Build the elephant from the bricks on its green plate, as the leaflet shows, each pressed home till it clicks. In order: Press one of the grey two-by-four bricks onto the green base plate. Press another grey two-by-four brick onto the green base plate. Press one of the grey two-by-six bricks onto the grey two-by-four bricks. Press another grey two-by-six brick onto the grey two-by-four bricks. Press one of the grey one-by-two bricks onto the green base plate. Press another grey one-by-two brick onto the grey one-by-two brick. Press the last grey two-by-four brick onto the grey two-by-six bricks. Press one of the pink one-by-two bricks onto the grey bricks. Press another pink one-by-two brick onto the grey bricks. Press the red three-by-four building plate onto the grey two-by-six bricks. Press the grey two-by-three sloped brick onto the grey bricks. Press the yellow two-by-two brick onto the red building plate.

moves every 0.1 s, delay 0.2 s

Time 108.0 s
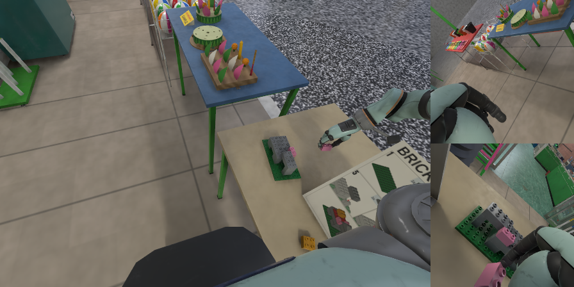C556 R595628340499600501401500485016t512520604i512558605m505537553e620536294 L384549277500600500499500400028t513489604i513433605m505463562e375540190

R468492504502467508500e480505527
R469497503503467508500e479507527
R471500502503467507500e480510524
R474500501504467507500
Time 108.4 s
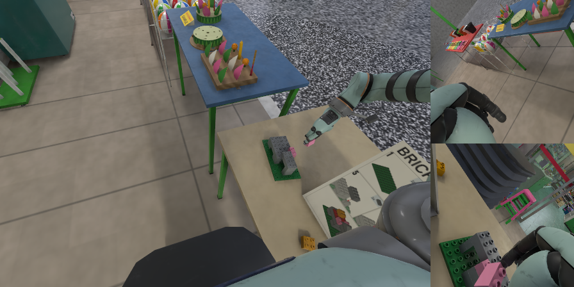C556 R580624342488599500422490438016t512520604i512558605m505537553e612539305 L384549277500600500499500400028t513489604i513433605m505463562e375540190

R477502497505468507500
R479503495506468508500
R482503492507469508500
R484504490507470507500
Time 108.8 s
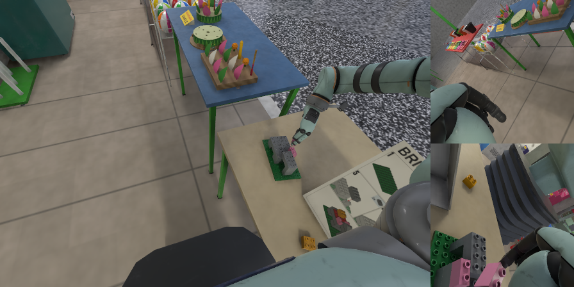C556 R570625342479598498457489410016t512520604i512558605m505537553e607541311 L384549277500600500499500400028t513489604i513433605m505463562e375540189

R488506489507475506500
R493508489506481505500
R497505493503489503500
hold
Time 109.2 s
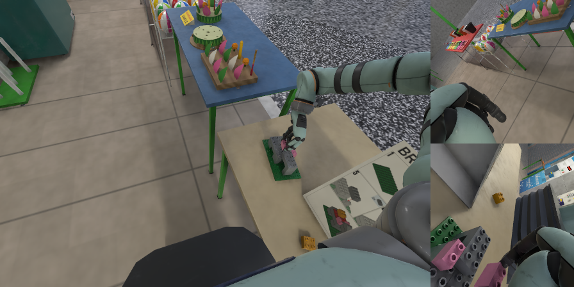C556 R563627339470595497501497400016t512520604i512558605m505537553e603542314 L384549277500600500499500400028t513489604i513433605m505463562e375540190

hold
hold
R499501499500500499500
R498503499500499499500
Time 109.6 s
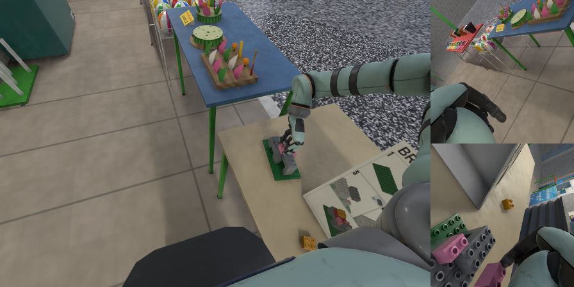C556 R562629337468595496511500401016t512520604i512558605m505537553e602542315 L384549277500600500499500400028t513489604i513433605m505463562e375540190

R499506499
R500509499
R501509499
R501507499
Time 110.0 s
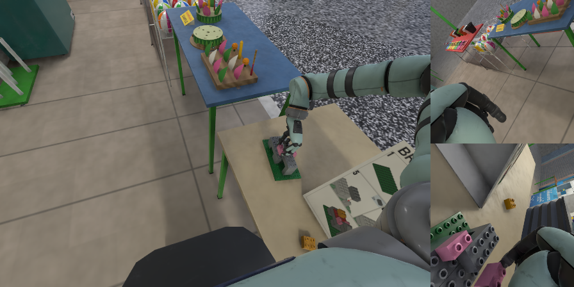C556 R561632337469595496512499401016t512520604i512558605m505537553e601543316 L384549277500600500499500400028t513489604i513433605m505463562e375540190

R502505499
R502504499
R500502499
hold
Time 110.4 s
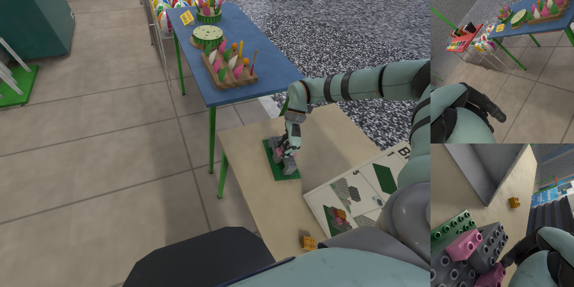C556 R562635337469595496512500401016t512520604i512558605m505537553e601546316 L384549277500600500499500400028t513489604i513433605m505463562e375540190

R501499499
R502499500
hold
R500499501
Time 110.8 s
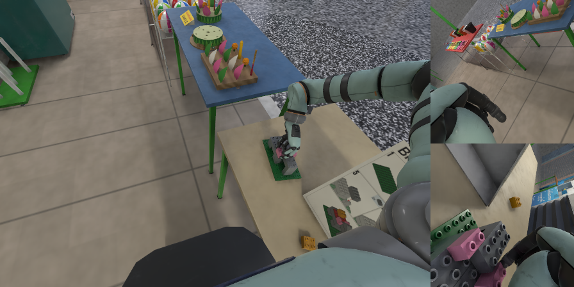C556 R562636337469595496512500401016t512520604i512558605m505537553e600546316 L384549277500600500499500400028t513489604i513433605m505463562e375540190

R499499500
R500500498
R500502498
R500504499
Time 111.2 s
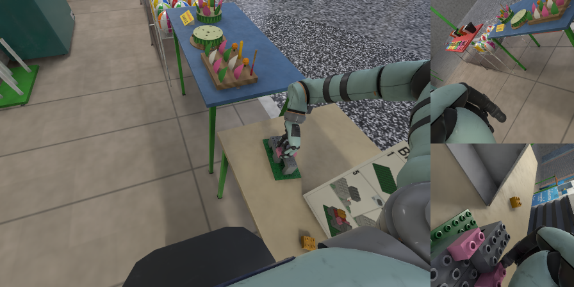C556 R562636337469595496512500401016t512519604i512558605m505537553e600546317 L384549277500600500499500400028t513489604i513433605m505463562e375540190

R501505499
R501505499
hold
hold
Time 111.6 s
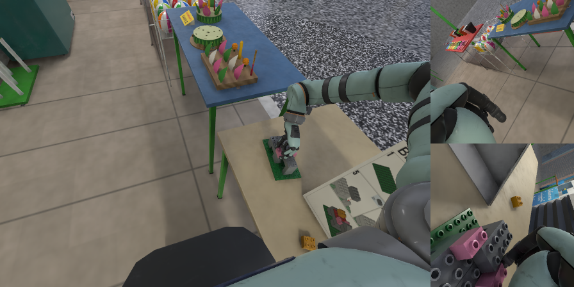C556 R562637337468595496512500401015t511520604i512558605m505537553e600547317 L384549277500600500499500400028t513489604i513433605m505463562e376540190

R501502499
R501501499
hold
hold
hold
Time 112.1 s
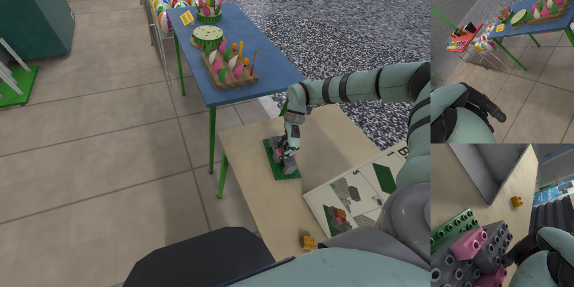C556 R562637337469595496512500401015t512520604i512558605m505537553e600547317 L384549277500600500499500400028t513489604i513433605m505463562e375540190

R502501499
R502502499
R502504499
R502505499
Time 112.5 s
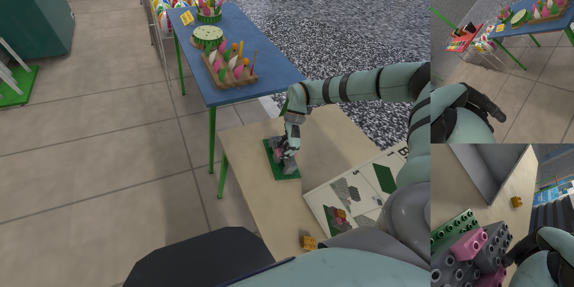C556 R562637337468595496512500401016t511519604i512558605m505537553e600547317 L384549277500600500499500400028t513489604i513433605m505463562e376540190

R502505499
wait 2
R501503499
R500502499
hold
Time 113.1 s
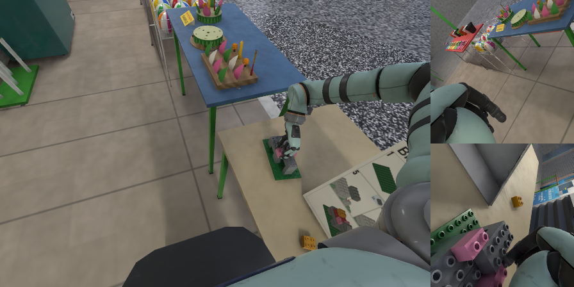C556 R562637338468595497511500401015t511520604i512558605m505537553e601547317 L384550277500600500499500400028t513489604i513433605m505463562e376540190

R501502499
hold
hold
R501500499t501508498i501492498
R501499499t499500500i500499500
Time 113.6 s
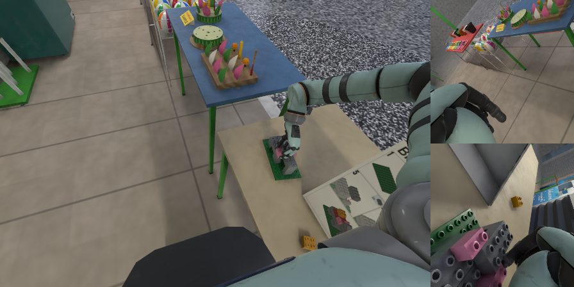C556 R562637337469595496512500401016t512519604i512558605m505537553e600547317 L384549277500600500499500400028t513489604i513433605m505463562e376540190

R501499499t500499500i500501500
Rt500499500i500501500
Rt500498500i500502500
R500496499t500497500i500503500
R500485499t501493500i501508500m500499503e501489499
R503474500499502500500t501495500i500506500m500499506
